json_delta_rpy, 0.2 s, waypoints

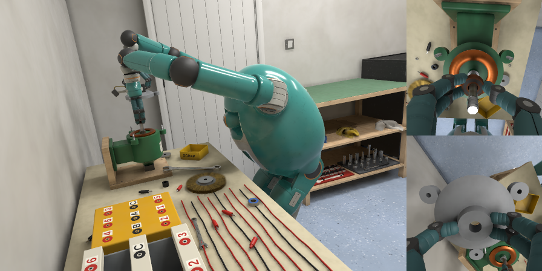R 513 -240 1108, 0 -1 -100, -88 48 0, 38, tips 0 -28 130, 12 28 131, -12 27 131. L 539 8 1030, -1 0 -100, 1 -100 0, 22, tips 0 20 144, 12 -18 146, -12 -21 146. Base. Camera 578 1176 1282, -23 -93 -29, -96 27 -12

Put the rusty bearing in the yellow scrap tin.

{"right": {"position": {"x": -1.6, "y": 1.1, "z": 1.1}, "rotation": {"roll": 0.0, "pitch": 0.1, "yaw": 0.1}, "grip": 0.19, "thumb": {"thumb_x": 0.0, "thumb_y": 16.9, "thumb_z": -9.4}, "index": {"index_x": 0.0, "index_y": -15.4, "index_z": -5.9}, "middle": {"middle_x": 0.0, "middle_y": -14.3, "middle_z": -5.9}}, "left": {"position": {"x": -1.0, "y": 0.1, "z": 7.0}, "rotation": {"roll": 0.1, "pitch": -0.8, "yaw": 0.0}, "grip": 0.06, "thumb": {"thumb_x": 0.0, "thumb_y": -34.8, "thumb_z": -19.9}, "index": {"index_x": 0.0, "index_y": 27.7, "index_z": -13.6}, "middle": {"middle_x": 0.0, "middle_y": 31.9, "middle_z": -15.0}}, "base": {"forward": -0.4, "left": 0.0, "turn_left": 0.0}}
